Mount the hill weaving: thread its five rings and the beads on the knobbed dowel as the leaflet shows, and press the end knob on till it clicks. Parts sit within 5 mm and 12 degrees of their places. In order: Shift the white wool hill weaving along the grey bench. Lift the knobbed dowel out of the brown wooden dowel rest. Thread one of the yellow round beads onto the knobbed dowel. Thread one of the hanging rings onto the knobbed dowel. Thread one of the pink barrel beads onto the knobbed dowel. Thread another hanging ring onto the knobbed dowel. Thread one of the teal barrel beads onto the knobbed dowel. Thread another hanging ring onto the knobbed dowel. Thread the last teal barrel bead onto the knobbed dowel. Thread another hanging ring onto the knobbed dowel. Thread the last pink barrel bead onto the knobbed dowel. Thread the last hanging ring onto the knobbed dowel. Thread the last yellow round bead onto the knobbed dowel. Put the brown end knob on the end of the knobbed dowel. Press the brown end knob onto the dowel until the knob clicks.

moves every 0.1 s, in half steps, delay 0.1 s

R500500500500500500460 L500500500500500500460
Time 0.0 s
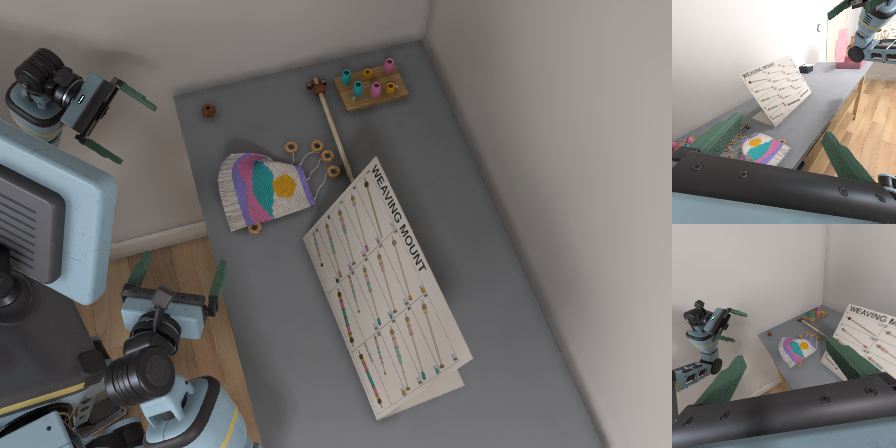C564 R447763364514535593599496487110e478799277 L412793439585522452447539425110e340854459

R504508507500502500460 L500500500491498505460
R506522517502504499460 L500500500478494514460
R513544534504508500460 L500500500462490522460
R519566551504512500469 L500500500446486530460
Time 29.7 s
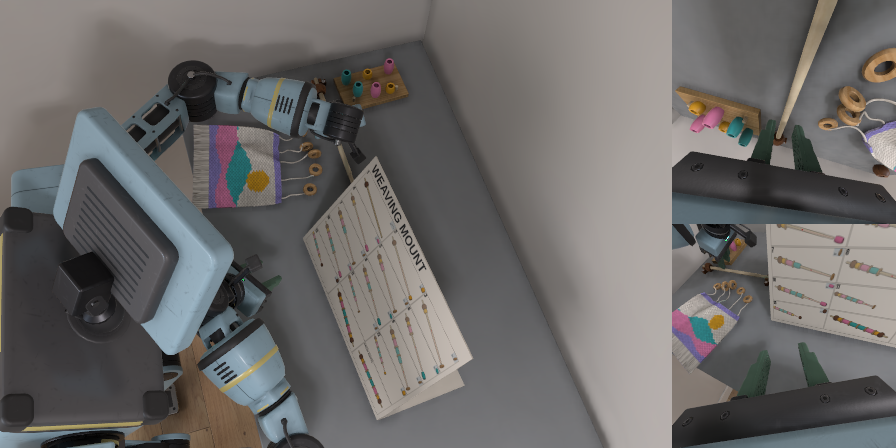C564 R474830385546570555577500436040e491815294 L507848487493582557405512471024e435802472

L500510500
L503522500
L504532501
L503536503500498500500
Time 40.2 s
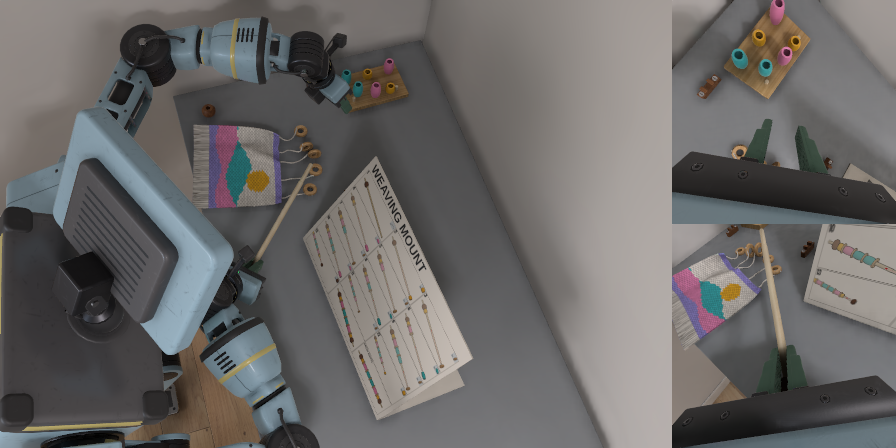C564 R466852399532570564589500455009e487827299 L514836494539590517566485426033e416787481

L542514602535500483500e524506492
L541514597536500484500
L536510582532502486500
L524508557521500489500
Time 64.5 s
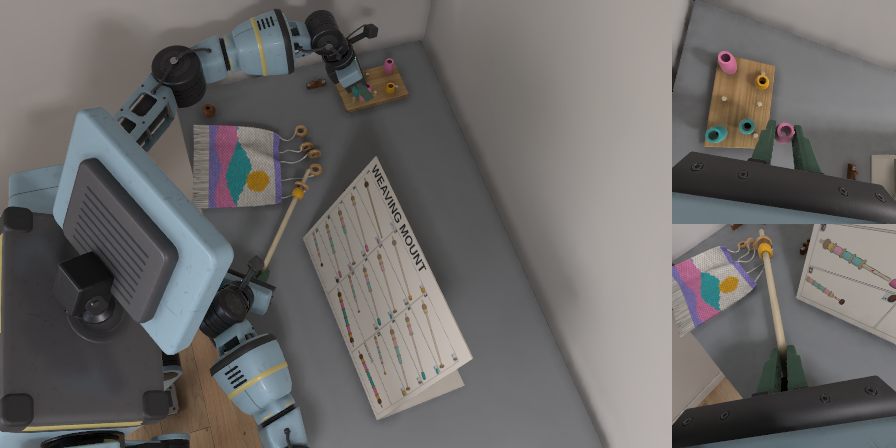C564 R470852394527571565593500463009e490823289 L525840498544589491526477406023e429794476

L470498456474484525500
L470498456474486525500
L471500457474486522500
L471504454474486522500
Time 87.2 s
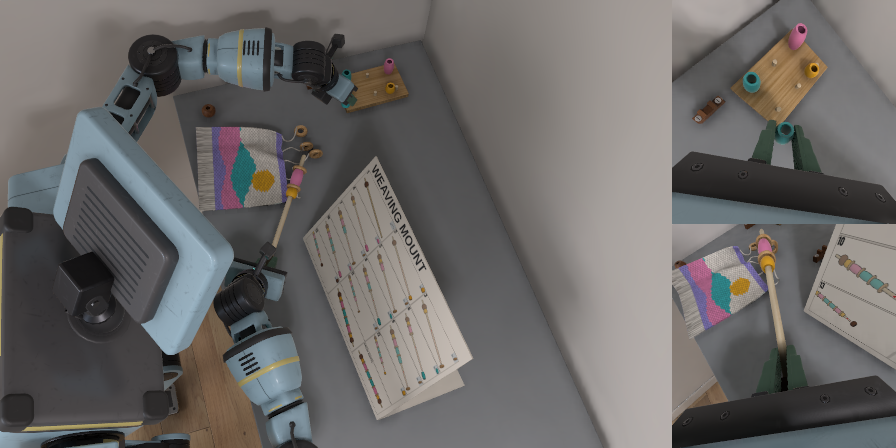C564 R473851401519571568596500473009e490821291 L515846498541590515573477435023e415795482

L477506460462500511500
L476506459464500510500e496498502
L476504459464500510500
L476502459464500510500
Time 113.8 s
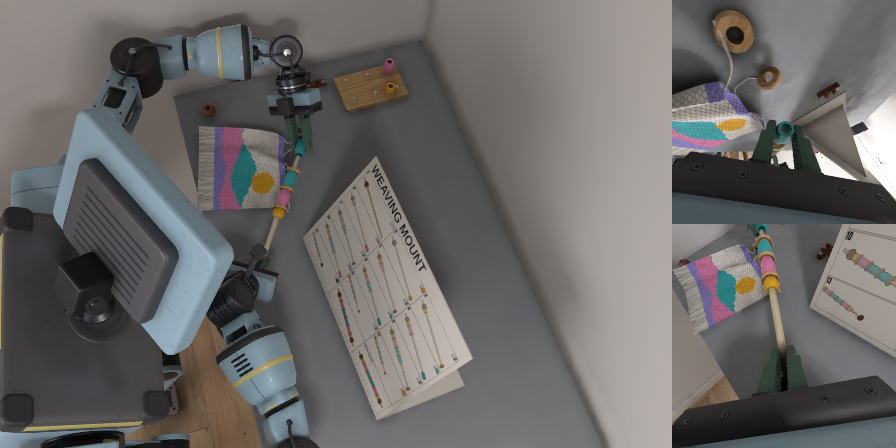C564 R469851400520571568596500472009e490821292 L490842462517570431582451471023e404802485

L488504457
L485506448
L488504457499500499500
L492502471
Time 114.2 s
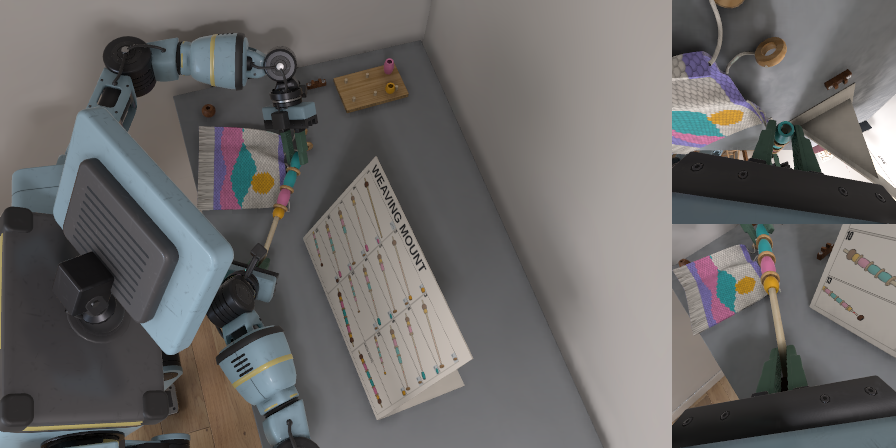C564 R469851400520571568596500472009e490821292 L487843452517570431582451471023e400802486

L495502485
hold
hold
hold
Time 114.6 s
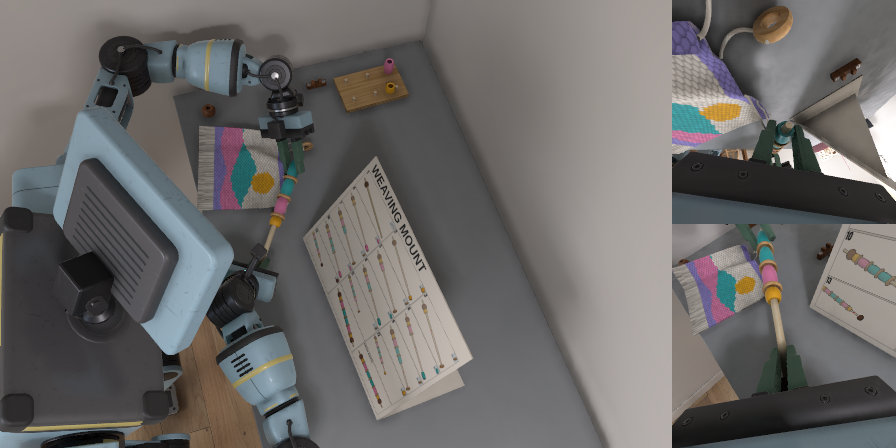C564 R469851400520571568596500472009e490821292 L486843449518569430582450471023e399802486

hold
hold
hold
L500500500500500500517
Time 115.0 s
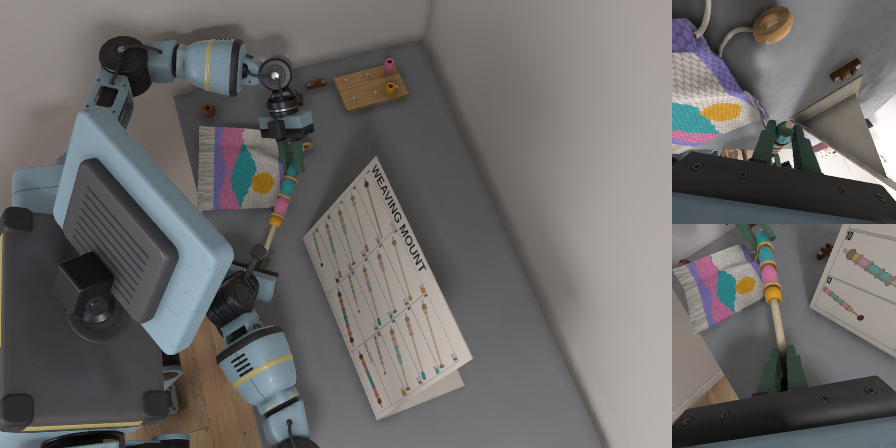C564 R469851400520571568596500472009e490821292 L486843449518569430582450471023e399802486

hold
hold
hold
L499498501
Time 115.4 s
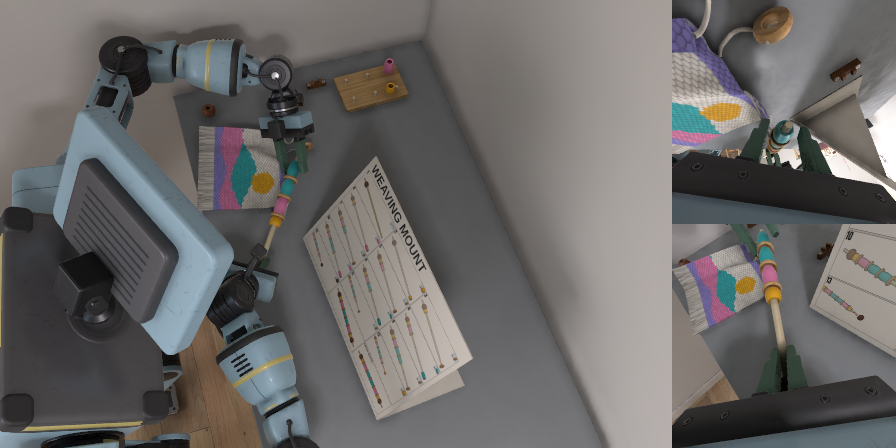C564 R469851400520571568596500472009e490821292 L486843449518569430582450471040e399802486

L499488510
L498480520503500500500
L497476527510498501500
L500476533517494502500
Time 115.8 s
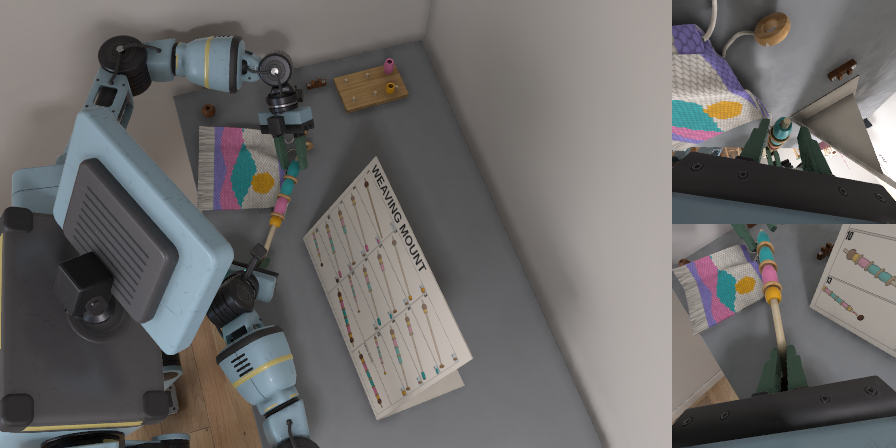C564 R469851400520571568596500472009e490821292 L486840452518571432582451471040e398801486

L505482529526490502500
R499500501 L511490524534488501500
R495500506500498500500 L514492521537488501500e506482500
R489502512 L514492521536490503500e511480500
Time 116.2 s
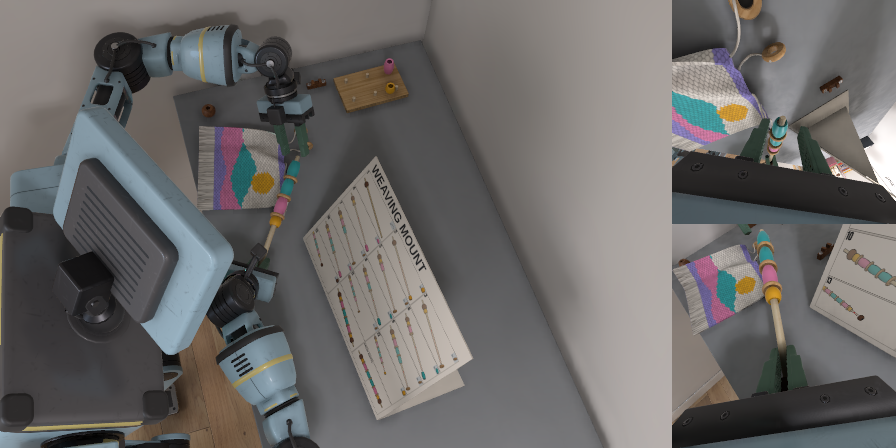C564 R469851400520571568596500472009e490821293 L487837458522584450585458467040e399798486

R480504522500498500500 L512492522536490503500
R473506532500496500500 L511494524536488503500
R466506540500494500500 L511492524537488501500
R462508544500494500500 L512492522537488501500
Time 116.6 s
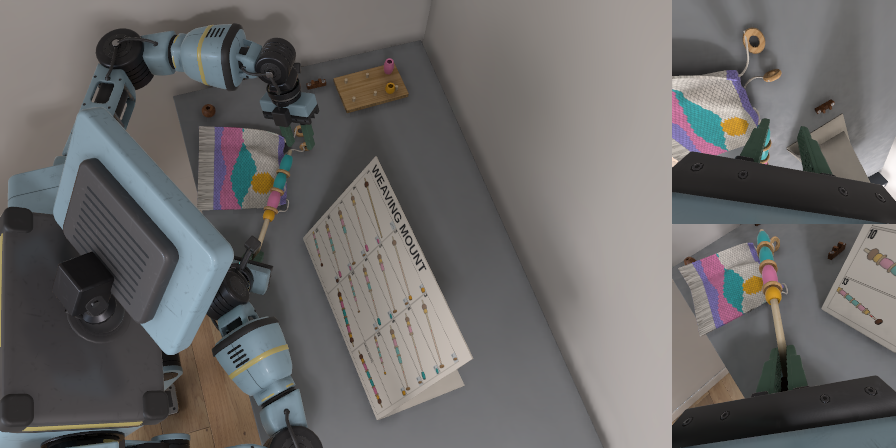C564 R464852406518571568597500475009e488822301 L490835463524594476589469465040e402795486

R463506540501494501500 L512498522536488503500
R470504532 L511506524536488503500
R480504525501498499500 L509514522536488503500
R486502515501498499500 L511520521537488501500
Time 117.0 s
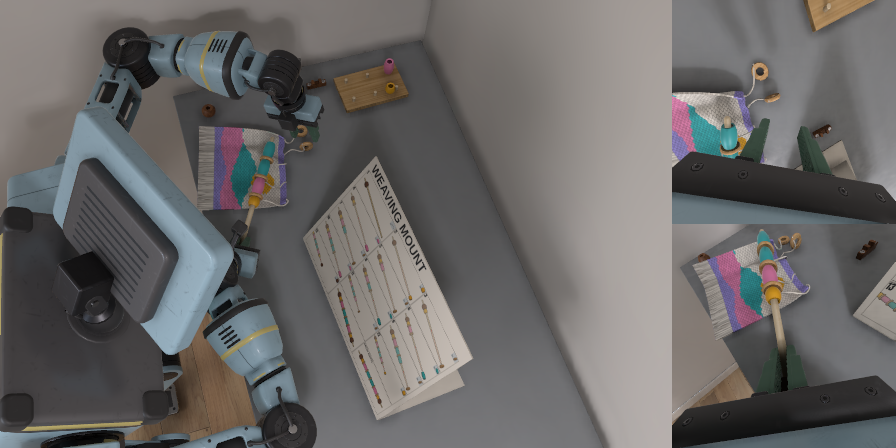C564 R457854414515571569598500478009e485824309 L492835468523597505592480467040e407794485

R495500506 L509522522537488501500
L509522522536488503500e529494489
L509522522536490503500
L509520522537490504500
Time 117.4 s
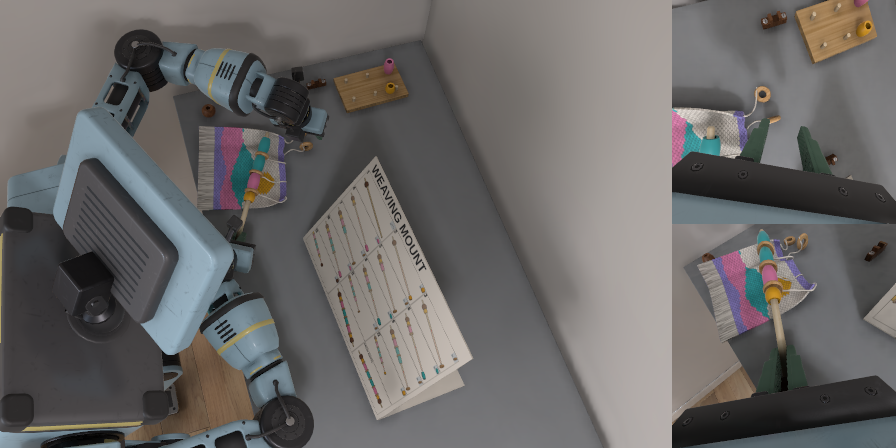C564 R456854415515571569598500479009e484824310 L495840473520592534595490472040e413793483

L509520522537488504500
L509522519534488501500
L508524515530490500500
L505528510521494501500
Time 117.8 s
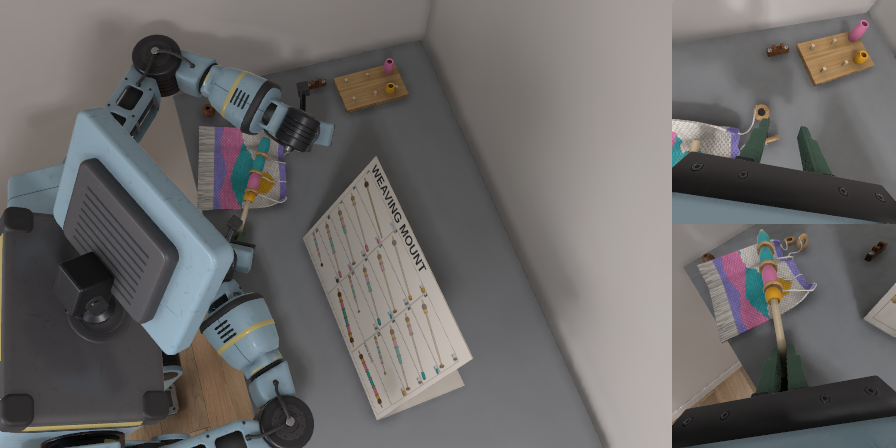C564 R456854415515571569598500479009e484824310 L497845478514580558598498479040e421795480

L503534503510496501500
L501534493
L503520481
L504508472e515498492
